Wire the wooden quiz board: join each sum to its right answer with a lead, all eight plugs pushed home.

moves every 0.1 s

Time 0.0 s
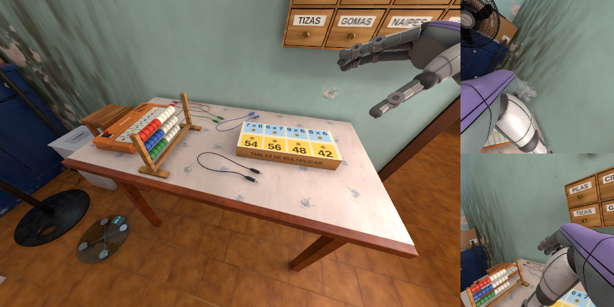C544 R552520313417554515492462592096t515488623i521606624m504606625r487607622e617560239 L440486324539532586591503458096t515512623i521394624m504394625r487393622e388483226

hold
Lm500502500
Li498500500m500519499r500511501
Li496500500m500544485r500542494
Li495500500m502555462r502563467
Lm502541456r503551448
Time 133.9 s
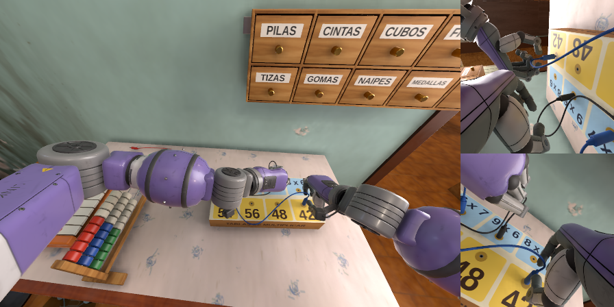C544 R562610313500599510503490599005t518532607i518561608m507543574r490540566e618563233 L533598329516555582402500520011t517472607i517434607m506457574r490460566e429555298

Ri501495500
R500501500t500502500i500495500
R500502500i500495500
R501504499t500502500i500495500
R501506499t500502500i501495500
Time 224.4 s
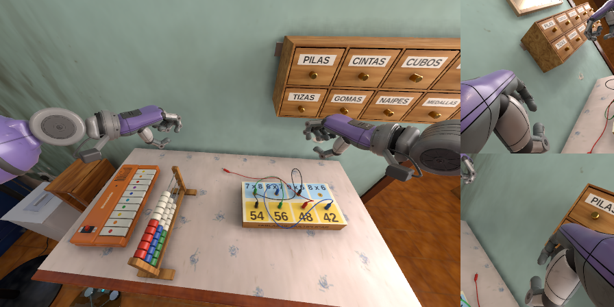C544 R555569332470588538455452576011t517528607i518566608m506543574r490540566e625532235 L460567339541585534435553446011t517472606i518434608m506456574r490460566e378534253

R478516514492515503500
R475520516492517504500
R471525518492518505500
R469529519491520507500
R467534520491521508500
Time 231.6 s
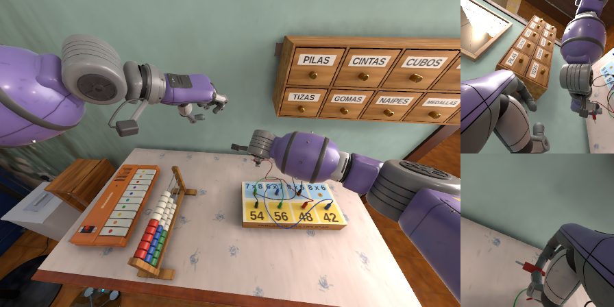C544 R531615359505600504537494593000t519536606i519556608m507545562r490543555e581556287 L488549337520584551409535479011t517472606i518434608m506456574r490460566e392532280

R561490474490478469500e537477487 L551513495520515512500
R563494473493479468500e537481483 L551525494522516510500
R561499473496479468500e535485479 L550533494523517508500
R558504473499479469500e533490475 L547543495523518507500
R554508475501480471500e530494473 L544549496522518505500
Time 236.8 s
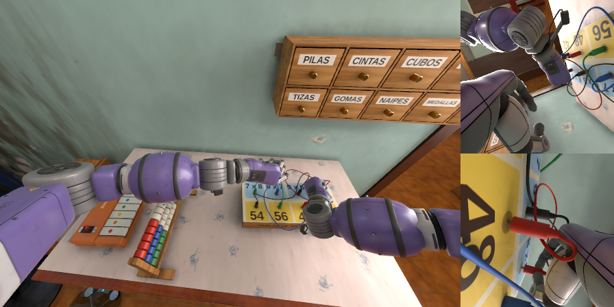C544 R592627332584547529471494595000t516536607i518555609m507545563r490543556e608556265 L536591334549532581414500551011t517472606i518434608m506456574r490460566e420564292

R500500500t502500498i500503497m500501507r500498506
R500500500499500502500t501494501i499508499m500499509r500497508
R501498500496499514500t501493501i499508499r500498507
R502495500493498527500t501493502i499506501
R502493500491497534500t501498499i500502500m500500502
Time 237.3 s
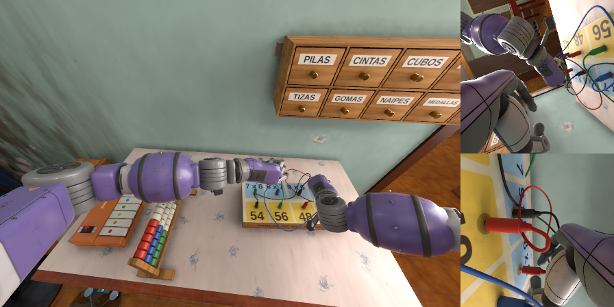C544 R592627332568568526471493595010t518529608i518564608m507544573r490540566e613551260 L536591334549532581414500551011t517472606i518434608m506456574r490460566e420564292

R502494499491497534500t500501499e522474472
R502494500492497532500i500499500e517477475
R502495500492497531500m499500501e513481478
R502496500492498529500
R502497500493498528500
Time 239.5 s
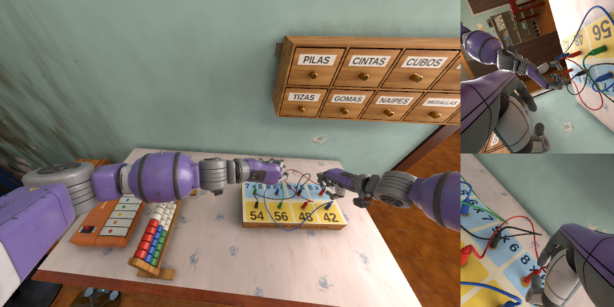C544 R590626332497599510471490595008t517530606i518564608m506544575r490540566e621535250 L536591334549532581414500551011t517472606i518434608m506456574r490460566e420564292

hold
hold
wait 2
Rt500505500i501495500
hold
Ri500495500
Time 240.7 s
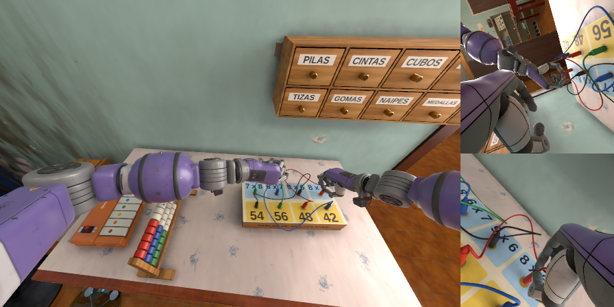C544 R590626332497599510471490595000t517536607i519554609m506543574r490540566e621535250 L536591334549532581414500551011t517472606i518434608m506456574r490460566e420564292

Rt500499500i500495499
Rt500502498i500497498
Rt501507496i501493495m500500498r500501498
Rt501511494i502490493m500500497r500500497
Rt501512494m500500497
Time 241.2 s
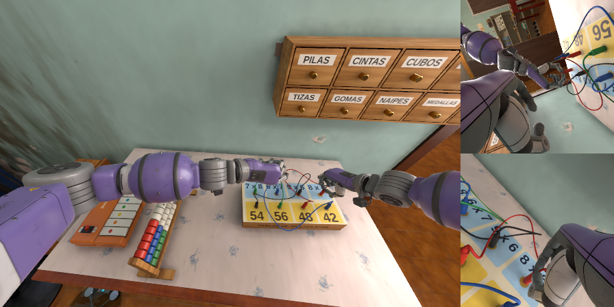C544 R590626332497599510471490595000t517536607i519553608m506543571r490540564e621535250 L536591334549532581414500551011t517472606i518434608m506456574r490460566e420564292

Rm500500497r500500497
R500501500m500500497r500500497
R499503499i501489493m500500497
R499505498m500500497r500501497
R499507498
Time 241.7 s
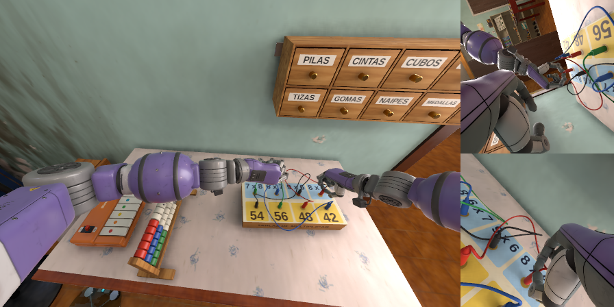C544 R590626332497599510471489595000t517536607i520553608m506543567r490541560e621535250 L536591334549532581414500551011t517472606i518434608m506456574r490460566e420564293

R500510499m500500497r500501497
R501511499
R501512498
R501512498m500501498r500501498
R501512498
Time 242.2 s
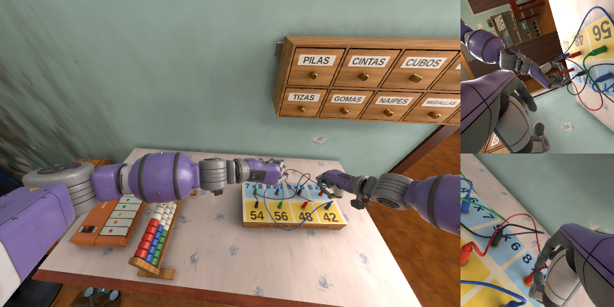C544 R590628332497599511471489595000t516536605i520554608m506544564r490542557e621537250 L536591334549532581414500551011t517472606i518434608m506456574r490460566e421564293

R501512498
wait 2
R500507499499500500500t503511496i501489494r500501500
R500505500500500500500t503507497i501494496m500500502r500500502
R499503500t502498502i499504499m500499507r500499505
R499501500t501493502i497511500m500500508r500497509
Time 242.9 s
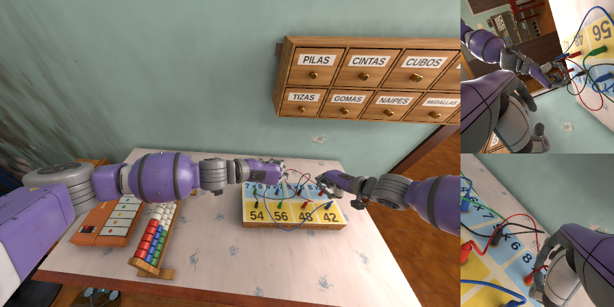C544 R590628332497599511471489595000t516536605i520554607m506544565r490542558e621537250 L536591334549532581414500551011t517472606i518434608m506456574r490460566e420564293

R499495500t501491503i497512500m500501508r500498508
R499488500t501490503i498509501m500500508
R500479500t500497500i499503500m500500505
R499475499500501500500m500499502e504488491
R492472495499504500500m500500499e506496483
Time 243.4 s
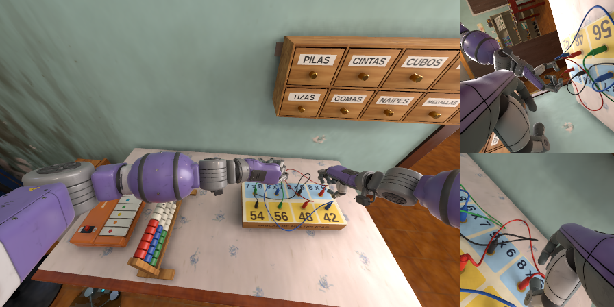C544 R590620332497599511471488595012t517527607i517566608m506544576r490540566e622533247 L536591334549532581414500551011t517472606i518434608m506456574r490460566e420564292

R483473489499509500500t500501499e506501481
R476478483499513500500
R471485481500514500500
R469498480500515500500
R469512481500515500500
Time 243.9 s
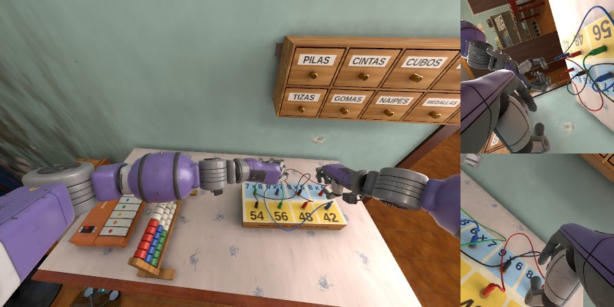C544 R577611323499599511492489599012t517528606i517566607m506544575r490540566e624535241 L536591334549532581414500551011t517472606i518434608m506456574r490460566e420564292

R473532483500514500500
R478545486500512500500
R487534492e491518518
R495514498500503500500
R500501500
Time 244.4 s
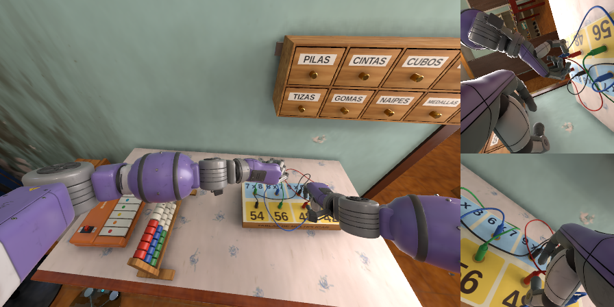C544 R568625318501599511509489599012t517528606i517566607m506544574r490540566e620544250 L536591334549532581414500551011t517472606i518434608m506456574r490460566e420564292

hold
hold
R501502501t500502500i500498500
R501502502t500505500i500495500
hold
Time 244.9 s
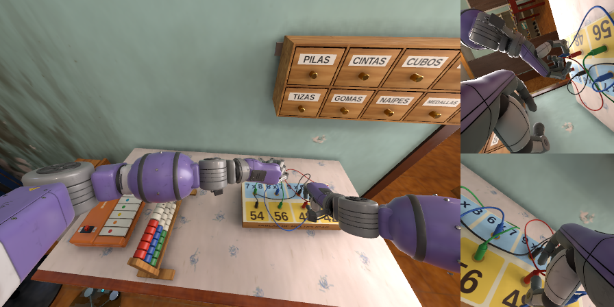C544 R568626318501599511509489599009t517530606i518564608m506544574r490540566e620544250 L536591334549532581414500551011t517472606i518434608m506456574r490460566e420564292

R500501501i500495500
R500502500i500495500
R500504499t500501500i501495500
R500506499t500502500i501495500
R499507499t500503500i501495500
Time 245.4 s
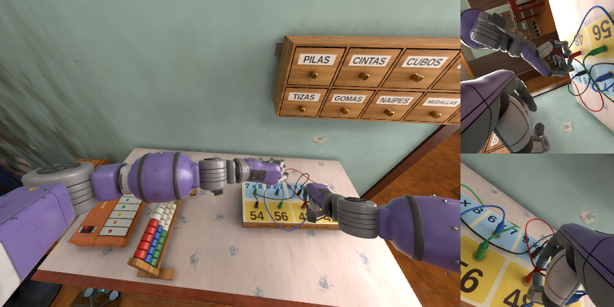C544 R568626318501599511509489599002t517534606i519558608m506544574r490540566e620544250 L536591334549532581414500551011t517472606i518434608m506456574r490460566e420564292

R499508499t500503500i500501500
R500510498t500499500i499500501
R501512498t501503498i500496499m500500499r500500499
R502513498t501507496i501493498m500500497r500500497
Rt501510495i501491498m500500497
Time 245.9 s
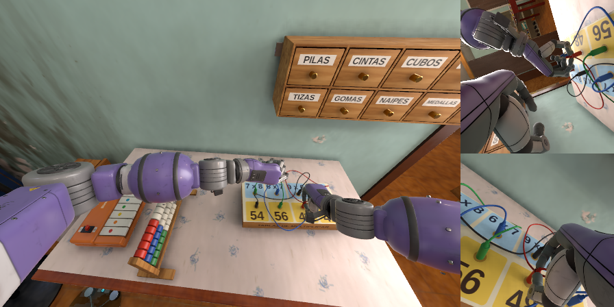C544 R568628319501599512509488599000t517534606i519556605m506544572r490540565e619545251 L536591334549532581414500551011t517472606i518434608m506456574r490460566e420564293

Rm500500497r500500497
Rm500500497r500500497
R501511498m500500497
Rm500500497r500500497
hold
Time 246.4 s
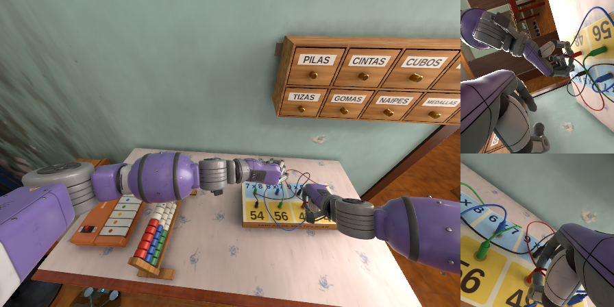C544 R568628319501599512509488599000t517534606i519556605m507544567r490540560e620545251 L536591334549532581414500551011t517472606i518434608m506456574r490460566e420564293

Rm500500497r500501497
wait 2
Rm500501498r500501498
hold
R500510498
R500511498
R500512498
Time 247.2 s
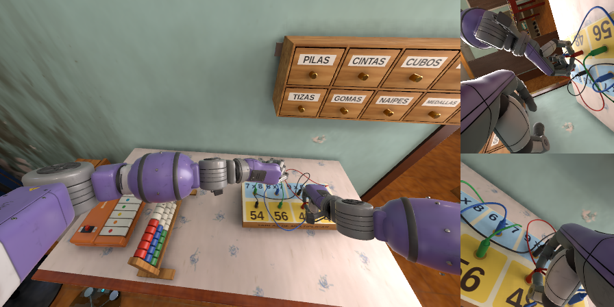C544 R568629319501599512509488599001t517534606i519555605m507545563r490542556e619546251 L536591334549532581414500551011t517472606i518434608m506456574r490460566e420564293

R500513498
hold
R500513498
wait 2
R500509499499500500500t501506497i501495499r500501500
R500505500500500500500t500501500i500499500r500501500
R500503500t500499500i500501500r500499500
R500501500t500498500r500499500
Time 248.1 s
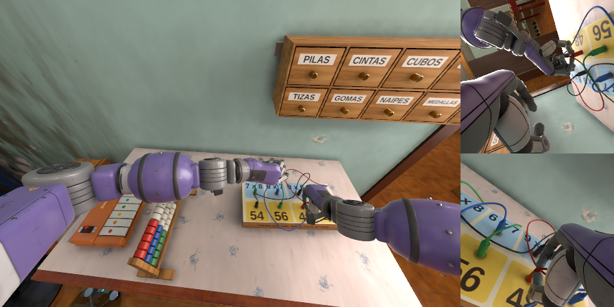C544 R568629318500599512509488599001t517534606i519556604m507545563r490542556e619546250 L536591334549532581414500551011t517472606i518434608m506456574r490460566e420564292

R500495500t500497501i500502501
R499488500t500496501i499503501
R500480500t500496500i499506501m500499503r500499503
R502473500i499507502m500499506r500499505e505485494 L498499499
R510461499m500500507r500500507e509477484 L490492494
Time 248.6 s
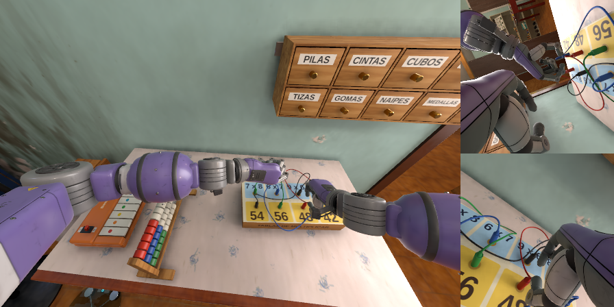C544 R569619318501599512509488599010t517529606i518563606m507544567r490541559e621542248 L535590334549532581414500551011t517472606i518434608m506456574r490460566e420564292

R519450498m500500506r500499506 L479486488
R528448497i499502501m500500506r500499505 L470492482
R532454496 L465504479
R530464497r500500502 L467511481
R525472499 L473511485
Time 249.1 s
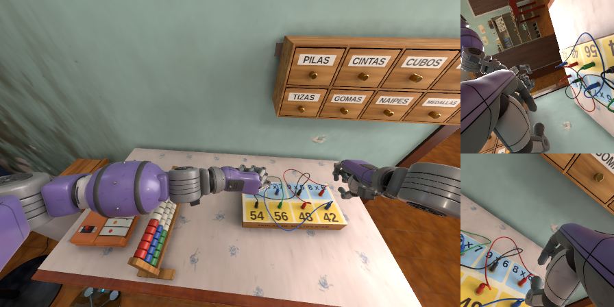C544 R582597317501599512509488599011t517528606i517566608m507544574r490540566e626532230 L521590325549532581414500551011t517472606i518434608m506456574r490460566e405562284

R514486500 L486507492
R506495500
L500501500
hold
hold
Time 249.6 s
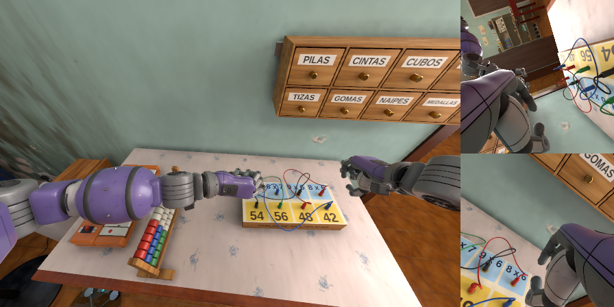C544 R586593317501599512509488599011t517528606i517566608m507544574r490540566e627532227 L517591323549532581414500551011t517472606i518434608m506456574r490460566e402562280

hold
hold
hold
R500500500
hold
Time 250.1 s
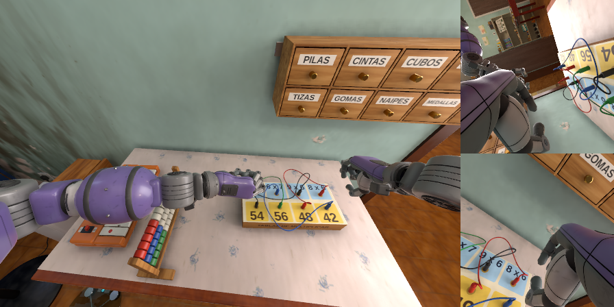C544 R586593317501599512509488599011t517528606i517566608m507544574r490540566e627532227 L517591323549532581414500551011t517472606i518434608m506456574r490460566e402562280

done
